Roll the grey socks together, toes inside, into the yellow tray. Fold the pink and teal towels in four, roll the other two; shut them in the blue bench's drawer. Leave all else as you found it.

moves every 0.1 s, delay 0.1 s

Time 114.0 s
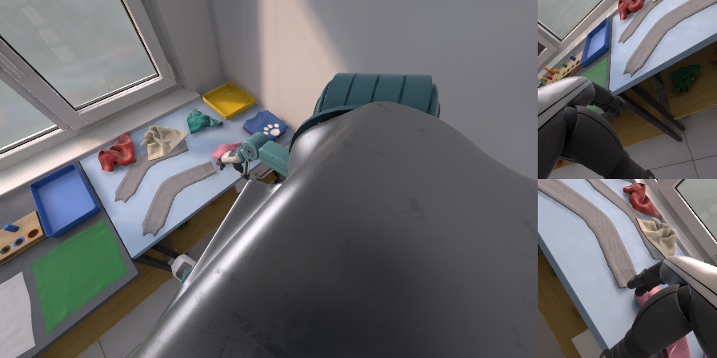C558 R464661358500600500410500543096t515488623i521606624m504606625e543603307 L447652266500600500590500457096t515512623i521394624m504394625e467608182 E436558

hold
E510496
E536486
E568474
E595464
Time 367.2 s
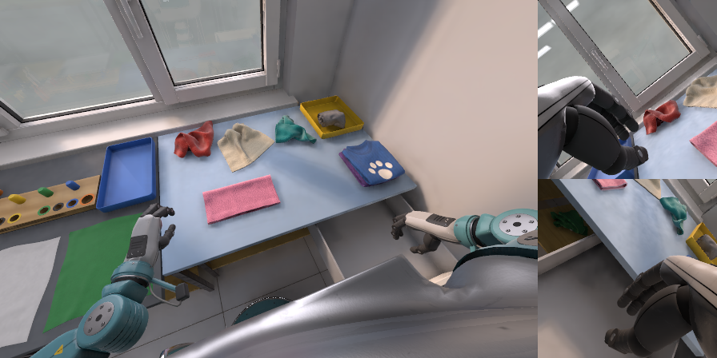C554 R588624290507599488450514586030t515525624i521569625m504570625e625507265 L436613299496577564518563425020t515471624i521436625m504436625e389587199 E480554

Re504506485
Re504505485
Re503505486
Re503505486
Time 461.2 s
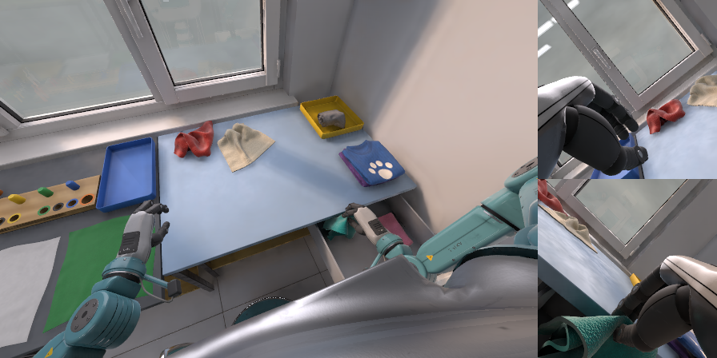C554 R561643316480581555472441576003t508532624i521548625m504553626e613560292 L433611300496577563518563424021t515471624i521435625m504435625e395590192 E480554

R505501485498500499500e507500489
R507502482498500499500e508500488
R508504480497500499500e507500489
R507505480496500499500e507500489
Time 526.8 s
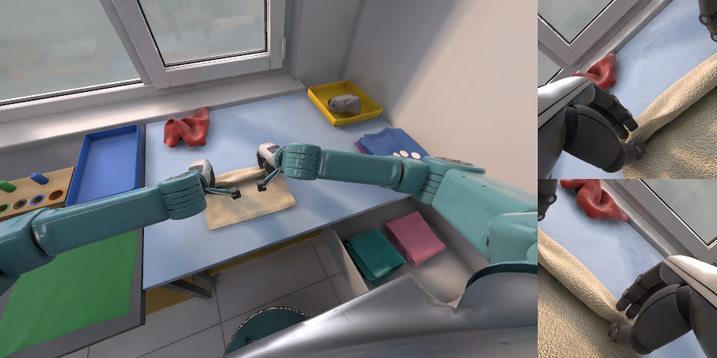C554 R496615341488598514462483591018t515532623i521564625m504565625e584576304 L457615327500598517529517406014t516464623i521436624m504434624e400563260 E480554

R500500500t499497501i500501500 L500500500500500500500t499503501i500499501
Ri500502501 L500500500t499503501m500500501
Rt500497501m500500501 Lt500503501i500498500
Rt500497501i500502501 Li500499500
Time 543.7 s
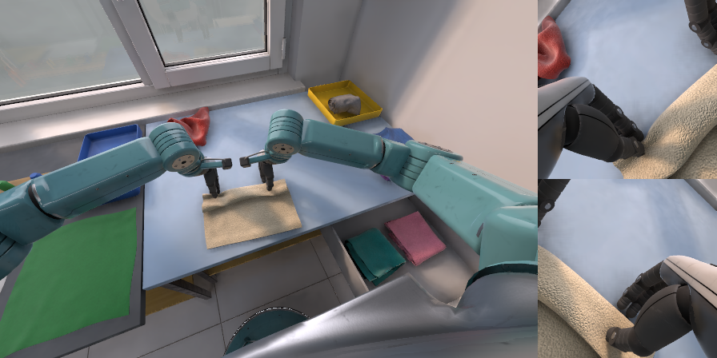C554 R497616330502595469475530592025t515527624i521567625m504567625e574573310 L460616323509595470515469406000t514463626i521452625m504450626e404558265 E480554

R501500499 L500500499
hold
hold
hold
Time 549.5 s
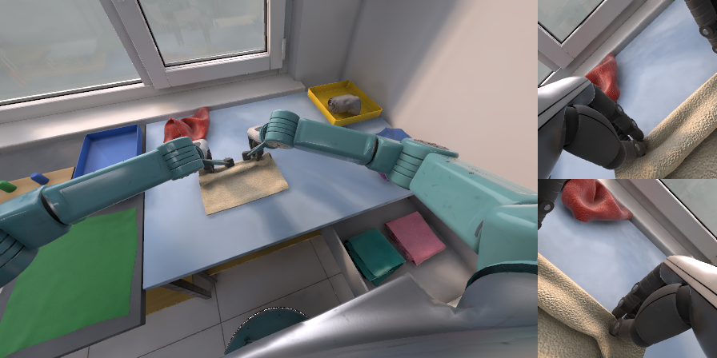C554 R488614356491599508461489591000t515535625i521551626m504550627e573572311 L453613343501599515529514405000t515465624i521451625m504450626e404560265 E480554

R504495489516500507500i499490496m500493496 L504496489516500505500
R504496487516500507500 L504497488516500505500e496509492
R505497487516500507500 L504497488515500505500e498509493
R506499486516500507500t501515495 L505499486515500505500e500512493
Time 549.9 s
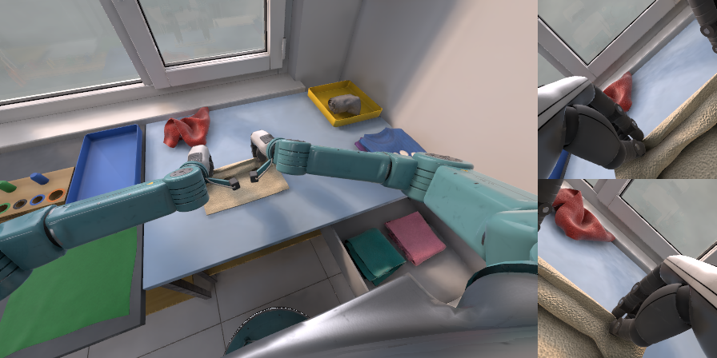C554 R490611353481593531463464586000t515536625i521551626m503550626e580576306 L454611339494593537527537411000t515464624i522451625m504449626e402564261 E480554

R506501485515500506500 L505501485515500504500e501514493
R505501487513500505500 L505501487512500503500
R503500490509500504500 L503501491509500503500
R501500495505500502500 L502501496
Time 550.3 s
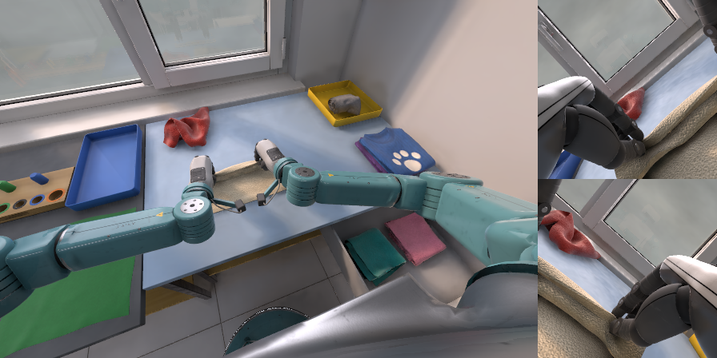C554 R492610347473583548467445577000t515536625i521551626m503550626e586581299 L456610334489584554525555420000t515464624i522451625m504449626e402569258 E480554

R501501498
L500500500
hold
hold
hold
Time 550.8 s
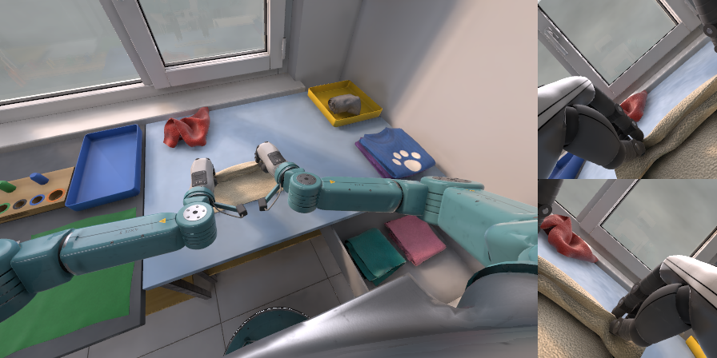C554 R492611347472582551468442575000t515536625i521551626m503550626e587583297 L456611334488582556524557421000t515464624i522451625m504449626e402570258 E480554

R501501498502500501500 L501501497502500501500
R502501494504500502500 L502501494505500501500
R504503490506500503500 L504503490507500502500
R505504488507500503500 L505504487508500502500
R505506487507500503500 L505506487507500502500
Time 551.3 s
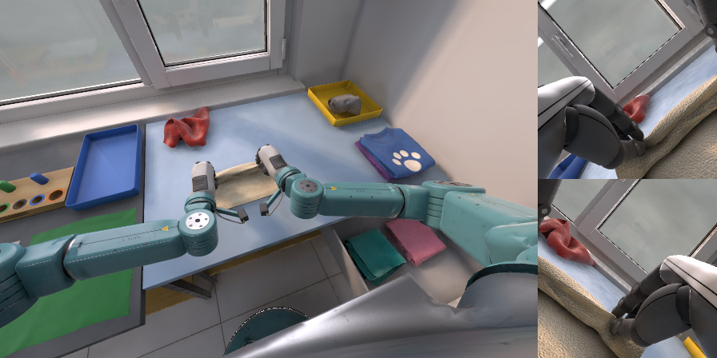C554 R492611345471579554469439573000t515536625i521551626m503550626e588584294 L457611332487579560523561424000t515464624i522451625m504449626e403572257 E480554

R504507488505500502500 L504508489504500502500e505507498
R503508492 L503508492502499501500e504504499
R502507495501500500500 L502507495
L501505497500500500500
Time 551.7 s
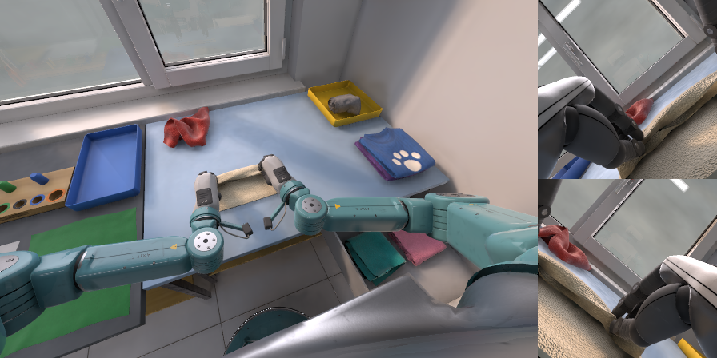C554 R494613340468573560471432567000t515536625i521551626m503550626e590587290 L459613327485573566522568430000t515464624i522451625m504449626e404576255 E480554

R500502499
hold
hold
hold
R500501500495500498500 L499502499495500499500
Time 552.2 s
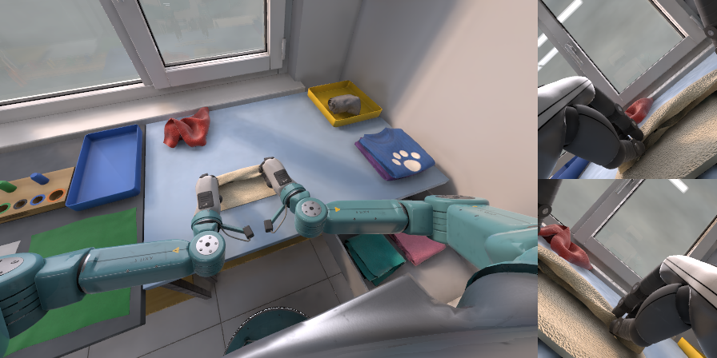C554 R494614339468573561471432567000t515536625i521551626m503550626e590587289 L459614326485573567522568430000t515464624i522451625m504449626e405577255 E480554

R501502499490500496500t501509497i499495498m501498498 L500502498489500497500t501492497i499503498m500501498
R501502498488500495500t500499499i500509501m501509499e499492511 L500502498487500496500t500502499i500490501m500491499
R502502498487501495500t500492500i500514500m501514500 L500501499487500496500t500508500i500485501m500488500
R501501499487500494500t500489500i500513499m501513499 L499501499486500496500t500511501i500485500m501487500
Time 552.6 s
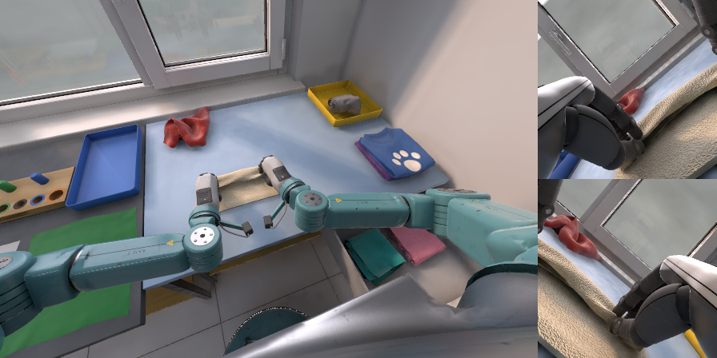C554 R495615338472582550468443575003t516537624i521556626m504556625e590585292 L459615325488582556525557421003t515463623i521446625m504444625e403575255 E480554

R500499500487500494500t499489500i500511498m500511499 L500500499487500496500t500510501i499487499m501491500e496489505
R500499500487500495500t499490501m500508499 L500500499487500496500t500508501i499491499m500496500
R500500499488500495500t499491501i500502500m500502500 L500500500487500496500t499507501i500498500m500499500
R500500499488500495500t499497501i500502501m500501501 L500499500487500496500t499507501i500502501
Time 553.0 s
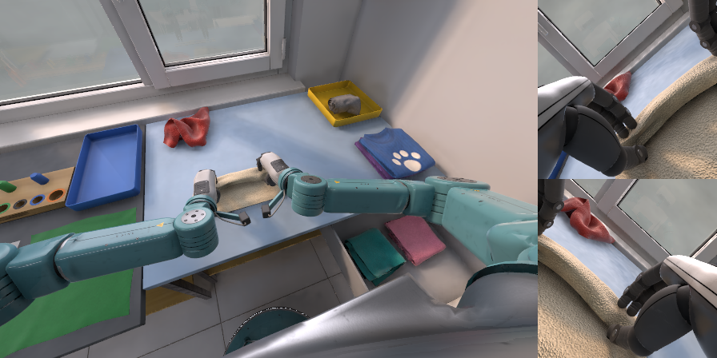C554 R495615338479592534464461585025t516529623i521569624m504569624e588582296 L459615324493592539528539412024t516471624i521430625m504433626e402571257 E480554

R500499499487500494500t500504500i500498500m500498500 L500499500487500496500t499506501
R501499500487500494500t500511498i499495499m500497499 L500499500487500496500t500498500i500500499m500502500
R500499500489500495500t501513497i499493498m500496499 L500499500488500497500t500491499i500501499m500503499
R500499500493500497500 L500498500493500498500t500490498i500502499m500503499
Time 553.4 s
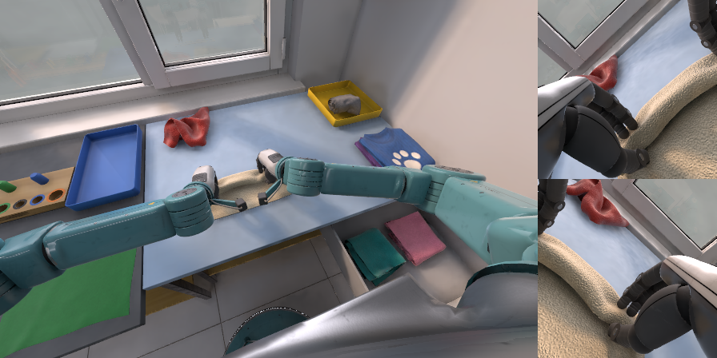C554 R496615336487598517462479590017t516534623i521566624m504567624e586579301 L460615323499598521529520407025t515473624i521432625m504434625e401569258 E480554

Rt500504499i500497500 L500499500497500499500
Rt500499500i500499500 Lt500497500i500501500
Rt499497501i500501500 Lt500501500i500499500
Rt499496502i500501501m500500501 Lt500502501
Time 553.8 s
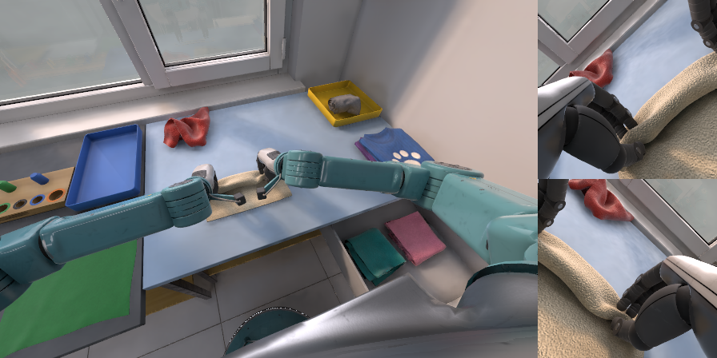C554 R496615336489599513461484591011t516538622i521564624m504565624e584578302 L460615323500599516529515406015t515465623i521434625m504436625e401567259 E480554

Rt499496502i500502501m500501501
R500500500499500500500t500497501 L500500500t500502501i500499501
R499496502497500499500m500499500e498494506 L499496502497500499500
R499492505494500498500 L499492504494500498500t500501500
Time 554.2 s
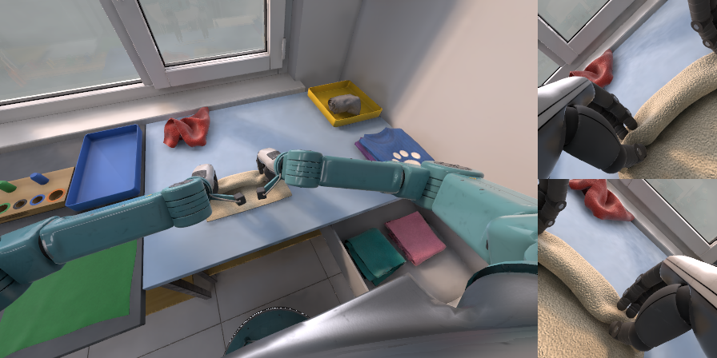C554 R496615336489599512461485591017t515534624i521565625m504566625e584578302 L460615323500599515529515406019t515468624i521432625m504436625e401567259 E480554

R497488509491500496500 L497488508491500497500m500501501
R495486512488500495500m500501500 L496485512488500496500e501482511
R494486515488500494500t500499500m500501500 L495486516487500496500
R494489517489500495500 L494489518488500496500t500504501i500502500m500497500
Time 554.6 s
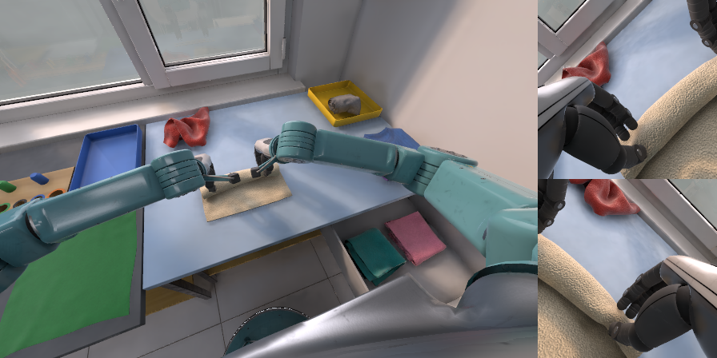C554 R495610340495600498461500592017t515533624i521566625m504565625e580574307 L459609326505600501530500405019t515469624i521432626m504437626e401563262 E480554

R495492515491500496500t500494500m500501500 L494492515490500497500
R496494511493500497500 L496494511494500498500t500503500
R497496506 L498497506497500499500
hold
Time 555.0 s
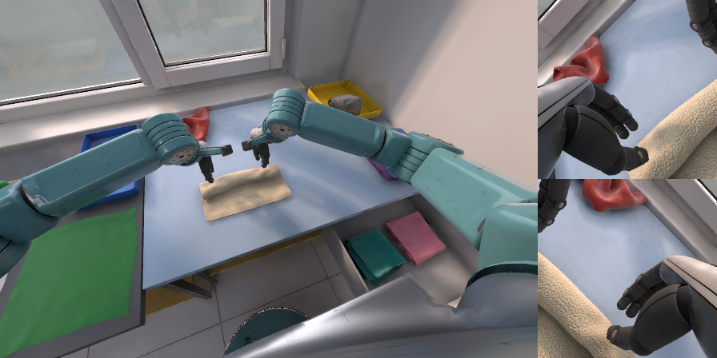C554 R493607344500599486461513591022t515529624i521566625m504566625e573570312 L457607331508599489530487405023t515472625i521434626m504434625e404558265 E480554

hold
hold
hold
R500504500499500500500 L500503501499500500500
R500507499 L499507502
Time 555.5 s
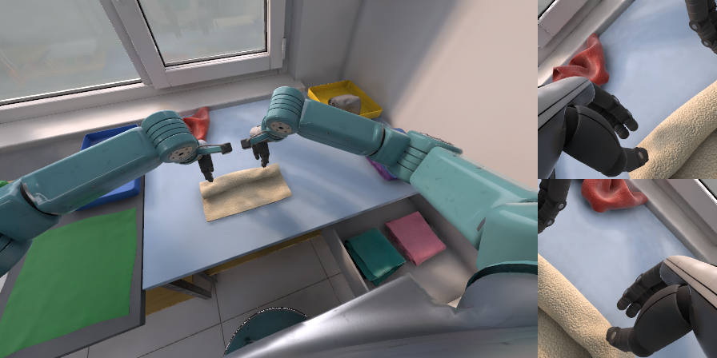C554 R493606345500599486461514591024t515527624i521566625m504566625e572569312 L457606332509599488530486406023t515472624i521434626m504434625e404558266 E480554

R501511499498500499500 L499512502498500499500
R501514499498500499500 L499514502498500499500
R501516498 L500516500
R501516497501500501500 L501515498501500500500
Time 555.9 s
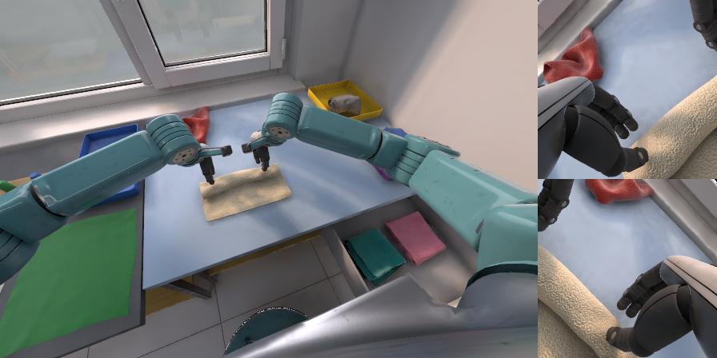C554 R493611344501598483461516591024t515527624i521566625m504566625e572571312 L456611332510598485529483406023t515472624i521434626m504434625e405559266 E480554

R501513497503500501500 L501513497504500501500
R501509497505500502500 L500509497505500502500
Rt500500501 L500505499
hold
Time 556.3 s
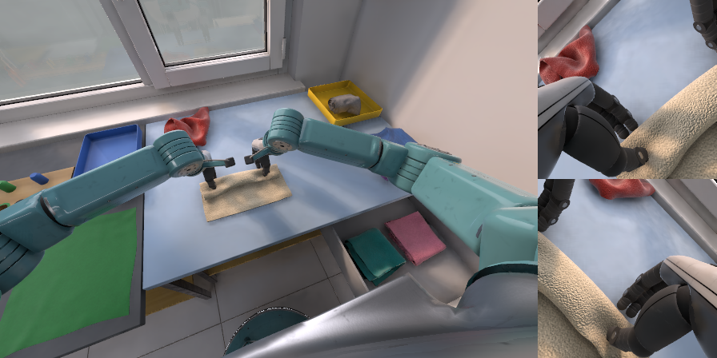C554 R493616343499599488461511591023t515528624i521566625m504566625e574574310 L457616332508599490530488405023t515472624i521434626m504434625e405563264 E480554

Lt500501501
Rt500499501
hold
Rt500505500i500496500m500496500 Lt500495500i500506500m500505500
R500503499 L500501499t500494500
Rt500506499m500496500 Lt500494500i500506500m500506500
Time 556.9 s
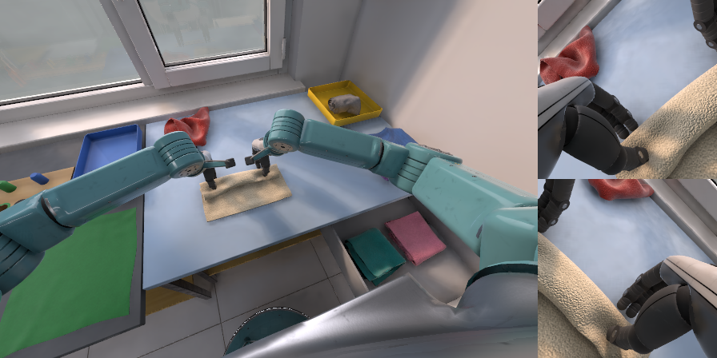C554 R493615343499599488461511591022t515529625i521565625m504566625e574574309 L457616332508599490530488405022t515472625i521435626m504435626e405563264 E480554

Rt501506499i500496500m500496500 L500502500t500493500i500506500m500506500
Rt501505500m500496500 Lt500493500i500506500m500506500
Rt501499500i500496500m500495500 Lt500496499i500507499m500506499
Ri500495500m500495500 Lt500497499i500509499m500506500
